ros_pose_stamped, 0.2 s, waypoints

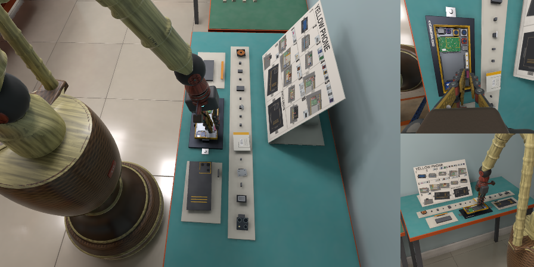R 535 188 51, 22 4 -97, 97 13 23, 11. Base. Camera 612 -294 835, -13 49 -86, 98 19 -3
pose: {position: {x: 0.5351, y: 0.1880, z: 0.0511}, orientation: {x: 0.655, y: 0.747, z: 0.089, w: 0.071}}
gripper: {position: 0.0113}
base: {forward: 0.0000, left: 0.0000, turn_left: 0.000}

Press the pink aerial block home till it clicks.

pose: {position: {x: 0.5312, y: 0.1886, z: 0.0502}, orientation: {x: 0.658, y: 0.752, z: 0.028, w: 0.022}}
base: {forward: -0.0001, left: 0.0000, turn_left: 0.000}
